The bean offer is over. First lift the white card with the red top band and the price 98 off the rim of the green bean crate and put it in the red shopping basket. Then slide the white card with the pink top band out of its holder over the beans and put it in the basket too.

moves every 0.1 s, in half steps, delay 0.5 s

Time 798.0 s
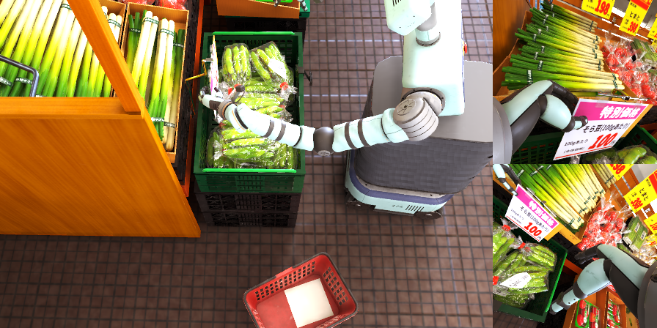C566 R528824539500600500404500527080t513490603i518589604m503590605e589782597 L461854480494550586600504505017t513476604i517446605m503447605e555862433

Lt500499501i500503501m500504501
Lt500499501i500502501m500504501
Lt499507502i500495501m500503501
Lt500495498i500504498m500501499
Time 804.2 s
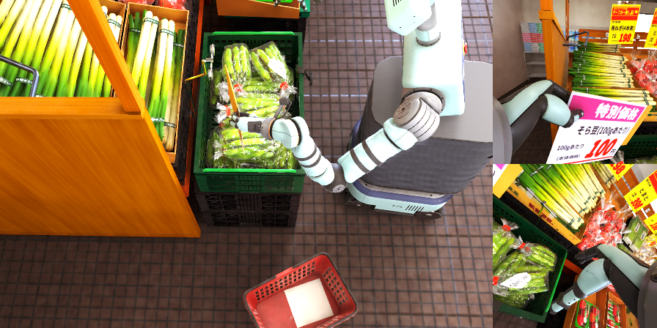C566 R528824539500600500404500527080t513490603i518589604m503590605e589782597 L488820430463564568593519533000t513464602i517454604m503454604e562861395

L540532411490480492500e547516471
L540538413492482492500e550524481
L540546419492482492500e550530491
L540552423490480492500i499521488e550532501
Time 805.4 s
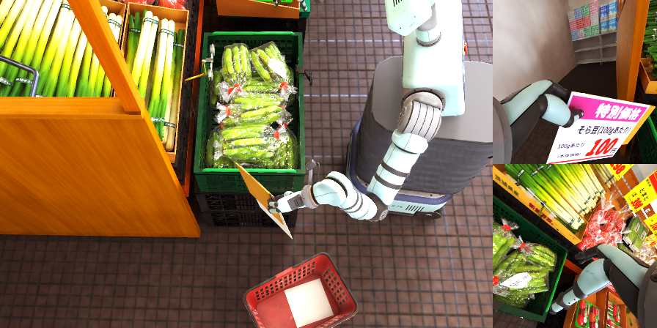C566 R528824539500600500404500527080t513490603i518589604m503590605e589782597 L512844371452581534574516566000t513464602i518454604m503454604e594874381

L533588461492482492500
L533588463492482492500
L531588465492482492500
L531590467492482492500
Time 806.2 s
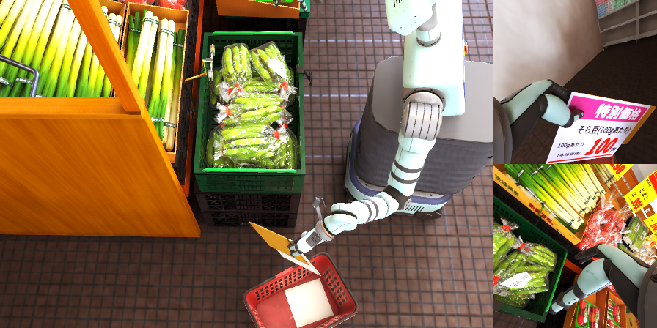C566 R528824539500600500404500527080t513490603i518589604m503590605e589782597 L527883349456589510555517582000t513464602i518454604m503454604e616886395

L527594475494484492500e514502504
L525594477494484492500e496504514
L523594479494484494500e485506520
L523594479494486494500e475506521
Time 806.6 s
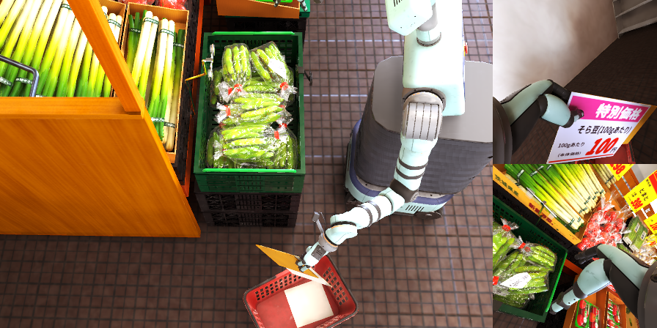C566 R528824539500600500404500527080t513490603i518589604m503590605e589782597 L533905342461592500544519588000t513464602i518454604m503454604e622889402

L522596481494486494500e464506517
L520596483494484494500
L518596486496484494500
L514592488496486494500
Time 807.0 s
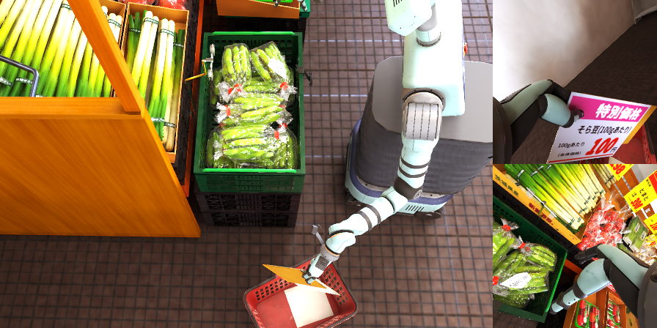C566 R528824539500600500404500527080t513490603i518589604m503590605e589782597 L539927336467594492535521592000t513464602i518454604m503454605e623889404

L508576492496490494500
L504554500498492496500
L500526502
hold
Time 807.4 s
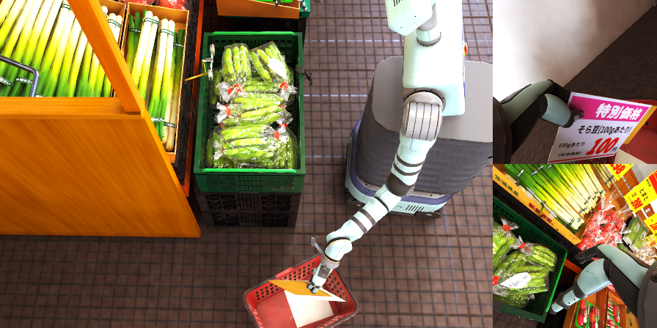C566 R528824539500600500404500527080t513490603i518589604m503590605e589782597 L544949332472595484525523594000t513464602i518454604m503454605e614890407

hold
hold
hold
hold
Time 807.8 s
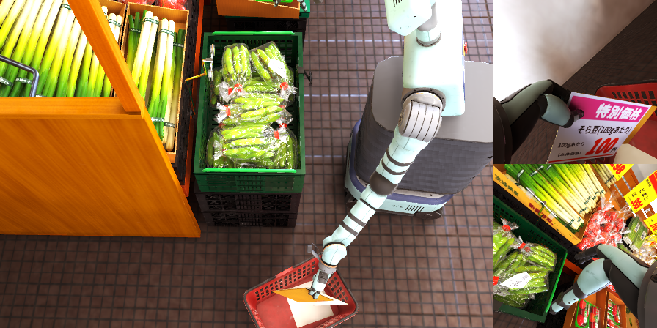C566 R528824539500600500404500527080t513490603i518589604m503590605e589782597 L546965331477595481520524595000t513464602i518454604m503454605e602889407

hold
L502494502
hold
L502494500
hold
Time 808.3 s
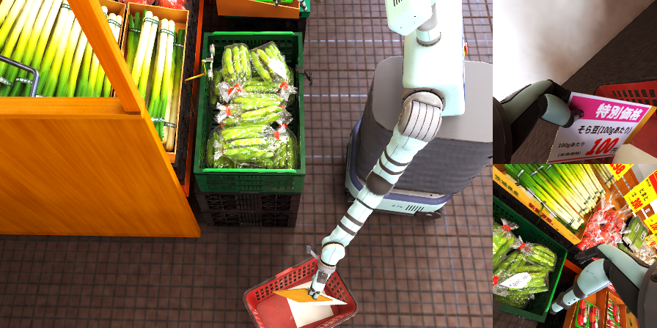C566 R528824539500600500404500527080t513490603i518589604m503590605e589782597 L545966330477595480519524595000t513464602i518454604m503454605e601889407

hold
R502504500 L502502500e498506500
R498522502500500498500e488530502 L506518500500500498500e494526506
R496542502e482550506 L506536500e492548514
R496550502e480560509 L502546500e488560516
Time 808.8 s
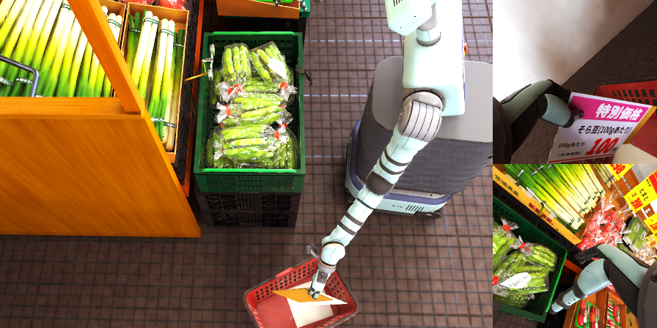C566 R528824539500600500404500527080t513490603i518589604m503590605e589782597 L545966331477595480519524595000t513464602i518454604m503454605e601889407

R500548500e480560509 L500548500e486560516
R506538500e482554507 L500540500e490560516
R508522500e484550506 L496526500t501478488e501562518
R508504500500500502500e488538504 L494508502e505554520
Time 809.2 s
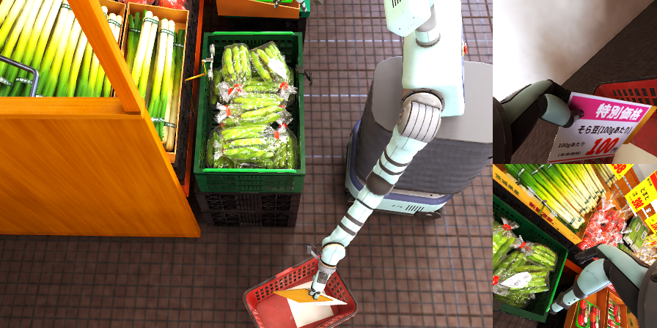C566 R528826539501600500404501526080t513490603i518589604m503590605e588785598 L546968330478595480520524595000t513464602i518454604m503454605e601891408

R508492500 L496494502500500502500e500526514
L498490500e494502504
R504494498 Le492494500
hold
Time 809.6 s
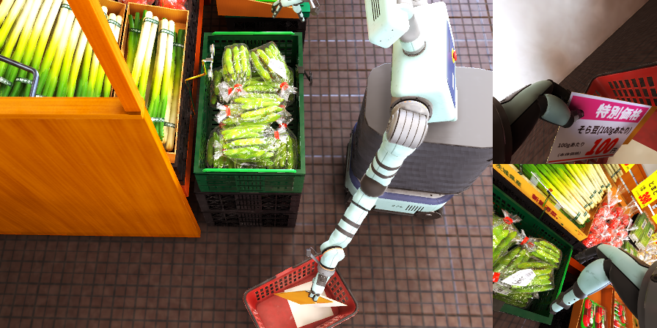C566 R527839539501600500404501527080t513490603i518589604m503590605e583800600 L546980330478596480520524595000t513464602i518454604m503454605e600908412

hold
R500500502 L502520498498500500500
L502542496498498502500
L502548494498498502500
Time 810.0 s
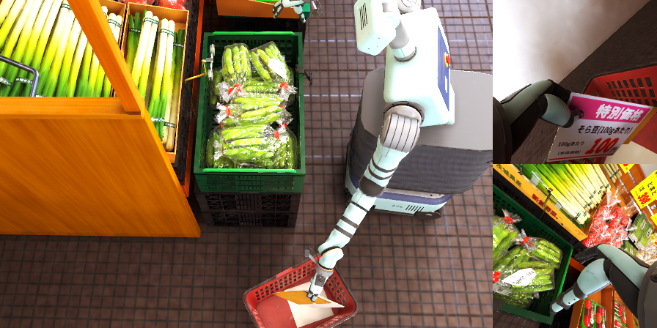C566 R528838539500600500404500527080t513490603i518589604m503590605e583802600 L545980331477595480520524595000t512464602i518454604m503454605e600912414

L502548498500500500500
L500544506502502500500
L496534510504502500500t502482492i499517491m501507497
L492514508502500500500t500493497i499507497m500503499
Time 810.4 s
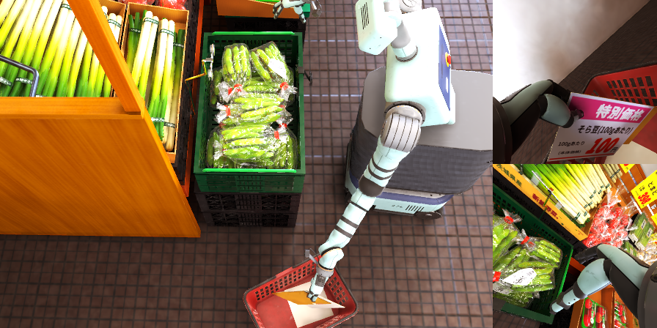C566 R528838539500600500404500527080t513490603i518589604m503590605e583802600 L546984330477595479519525595000t512464602i518454604m503454605e596911412

Lt500501500i501500500m500499500
Li501499500
Lt500501500i501498500m500498500
Lt500501500i500498500m500498500
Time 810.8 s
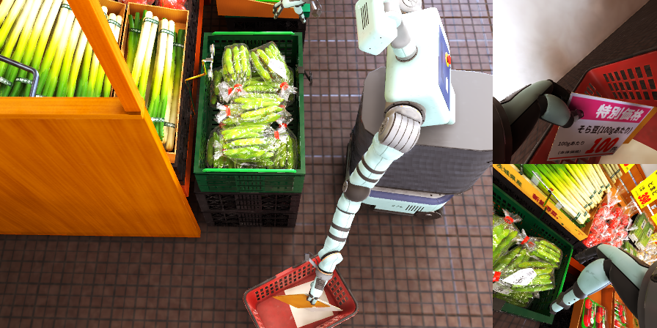C566 R528839539500600500404500526080t513490603i518589604m503590605e583802600 L546994329476595479519526595000t512464602i518454604m503453605e583906406

Lt500502500i500498500m500498500
hold
Lt500502500m500498500
Lt500503501
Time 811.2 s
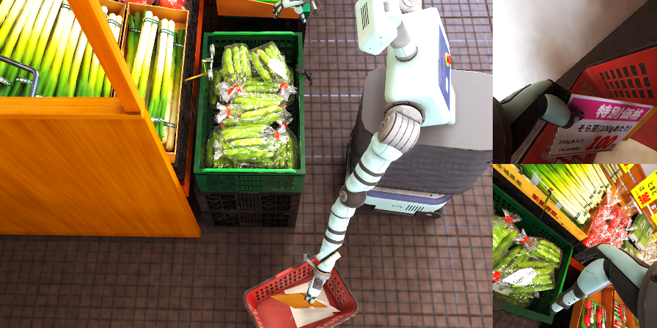C566 R528838539500600500404500527080t513490603i518589604m503590605e583802600 L544996330476595480519525595002t512466603i518453604m503452605e580903401

Lt500504501i500498501
Lm500499500
Lt501503501
Li500499500
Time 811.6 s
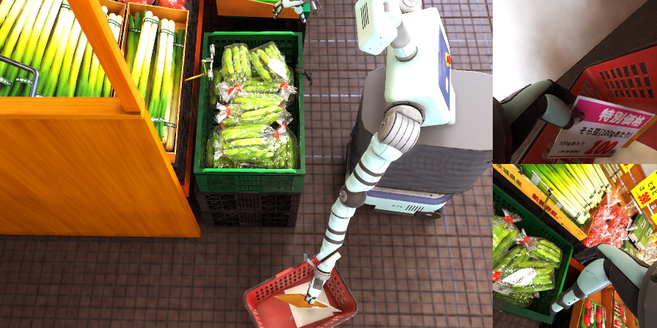C566 R528839539500600500404500527080t513490603i518589604m503590605e583802600 L544996330476595480519525595006t512468603i518451604m503450605e581903401

hold
hold
L502494502
hold
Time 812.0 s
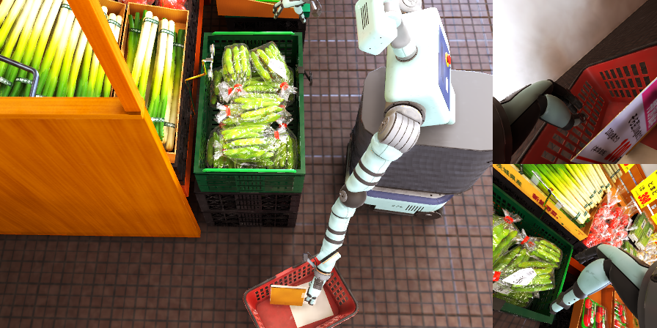C566 R528839539500600500404500527080t513490603i518589604m503590605e583802600 L545996330476595480519525595011t512472604i518449605m503448605e581903401

hold
L506492502t500501500i500499500m500499500
L510482500t500507500i500493500m500493500
L510464492500500498500t500512500i500488500m500488500
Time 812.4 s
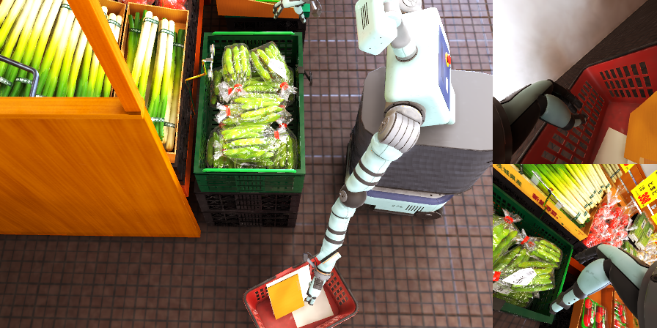C566 R528839539500600500404500527080t513490603i518589604m503590605e583802600 L545996330476595480519525595013t513473604i518448605m503448605e581903401

L502452494498500500500t500512500i500488500m500488500
L492442506
L492434510
R502498500 L494428508
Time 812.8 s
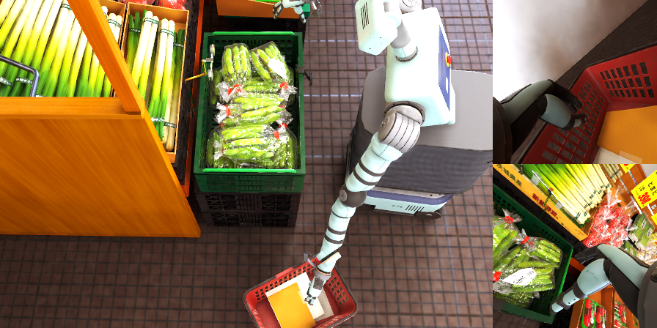C566 R528839539500600500404500526080t513490603i518589604m503590605e583802600 L545996330476595480519524595014t513474604i518448605m503448605e581905405

L498420504500500502500
L500424502
L500440500
L502462498
